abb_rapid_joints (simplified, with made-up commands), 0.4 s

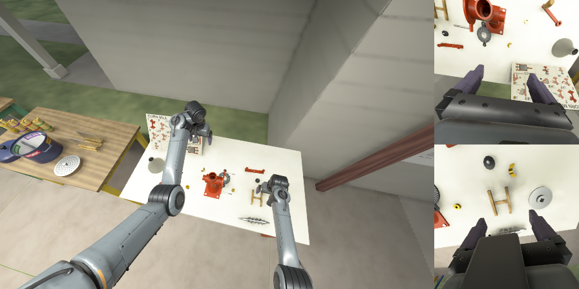R joints 13 -1 -3 69 4 -82 -2, 502 -225 144, 0 0 -100, 0 -100 0, 94. L joints 42 -10 16 66 -49 -114 41, 623 194 401, 0 0 -100, 0 100 0, 94. Torso joints 755. Base. Camera 228 15 1035, 52 12 -85, 22 -98 0
T_ROB_R: MoveAbsJ [13.0,-1.3,-2.6,68.6,4.4,-81.6,-1.5], v10, fine, tool0;
T_ROB_R: g_MoveTo 94.0;
T_ROB_L: MoveAbsJ [42.3,-9.6,15.8,66.0,-48.8,-113.7,40.6], v10, fine, tool0;
T_ROB_L: g_MoveTo 94.0;
Set_torso [755.1];
Set_base [0.0,0.0,0.0];

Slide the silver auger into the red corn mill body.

T_ROB_R: MoveAbsJ [12.9,-1.3,-2.6,68.7,4.4,-81.6,-1.5], v20, fine, tool0;
T_ROB_L: MoveAbsJ [42.2,-9.6,15.9,66.2,-48.8,-113.7,40.6], v20, fine, tool0;
Set_base [-2.7,0.0,0.0];
